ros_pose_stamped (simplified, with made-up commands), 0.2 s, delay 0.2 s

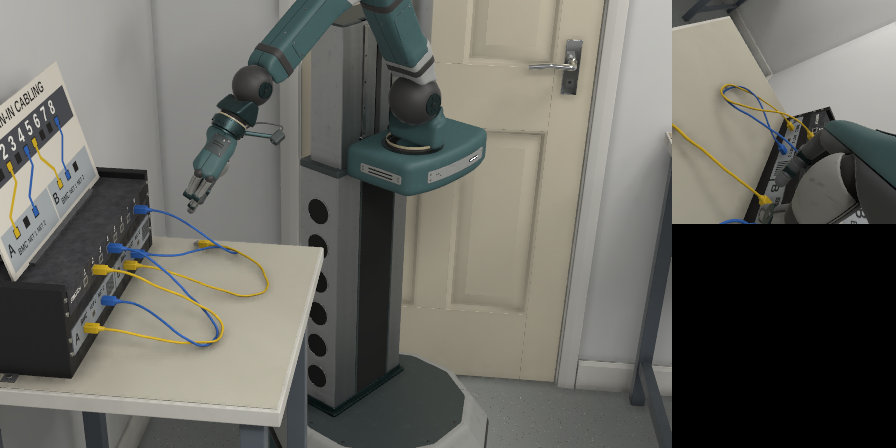R 13 -593 165, -37 -17 -91, 42 -91 0, 11, tips 15 28 124, 15 66 125, 7 43 74. Base. Camera 1304 -1699 949, -59 68 -44, 75 66 1
pose: {position: {x: 0.0130, y: -0.5934, z: 0.1648}, orientation: {x: 0.956, y: 0.208, z: -0.203, w: 0.045}}
gripper: {position: 0.0113}
thumb: {thumb_x: 0.0153, thumb_y: 0.0282, thumb_z: 0.1242}
index: {index_x: 0.0155, index_y: 0.0659, index_z: 0.1255}
middle: {middle_x: 0.0066, middle_y: 0.0433, middle_z: 0.0744}
base: {forward: 0.0000, left: 0.0000, turn_left: 0.000}

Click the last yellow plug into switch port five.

pose: {position: {x: -0.0164, y: -0.5593, z: 0.1527}, orientation: {x: 0.961, y: 0.179, z: -0.205, w: 0.039}}
gripper: {position: 0.0115}
thumb: {thumb_x: 0.0148, thumb_y: 0.0276, thumb_z: 0.1243}
index: {index_x: 0.0153, index_y: 0.0659, index_z: 0.1255}
middle: {middle_x: 0.0065, middle_y: 0.0433, middle_z: 0.0746}
base: {forward: 0.0000, left: 0.0000, turn_left: -0.001}
